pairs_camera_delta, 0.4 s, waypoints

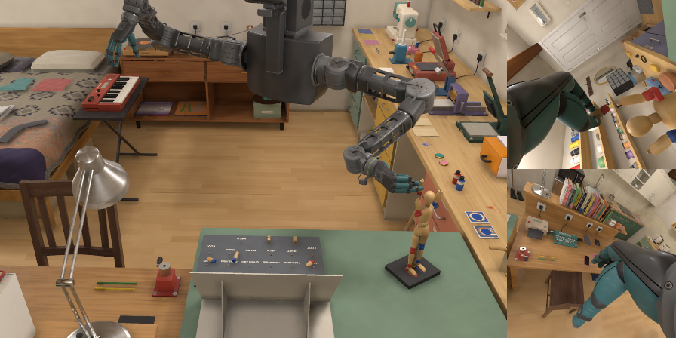R -481 -415 1786, 0 85 52, -52 45 -73, 96, tips 15 -12 123, 21 106 124, 4 106 125, -13 107 122. L 507 52 1452, 98 11 -17, 20 -46 86, 2, tips 16 -35 125, 16 -59 126, 7 -44 64, -10 -42 57. Base. Camera 1186, 0 -85 -52

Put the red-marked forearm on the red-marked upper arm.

R: thumb thumb_x=+0 thumb_y=+0 thumb_z=+0 index index_x=+0 index_y=+0 index_z=+0 | L: position x=+2 y=+1 z=+0 rotation rx=+0.0 ry=+0.3 rz=-0.5 grip=-2 thumb thumb_x=+1 thumb_y=-8 thumb_z=-2 index index_x=+1 index_y=+8 index_z=-2 middle middle_x=+0 middle_y=+0 middle_z=+1 ring ring_x=+0 ring_y=+0 ring_z=+0 | base forward=+0 left=+0 turn_left=+0.0
